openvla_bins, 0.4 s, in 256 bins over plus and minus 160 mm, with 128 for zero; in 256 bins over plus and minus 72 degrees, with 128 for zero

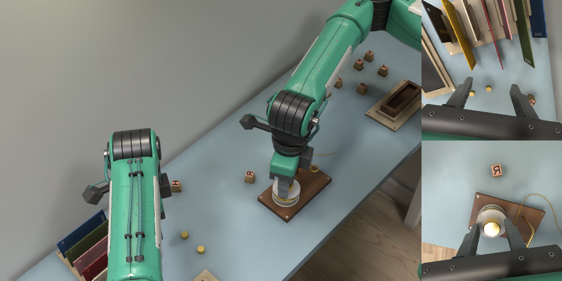R 159 88 1134, 6 66 75, 35 -72 60, 44. L -113 153 1054, 6 65 76, -27 -72 64, 67. Camera 1785, -7 -65 -76

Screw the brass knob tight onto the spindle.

128 128 128 128 127 128 34 128 128 128 128 128 128 155
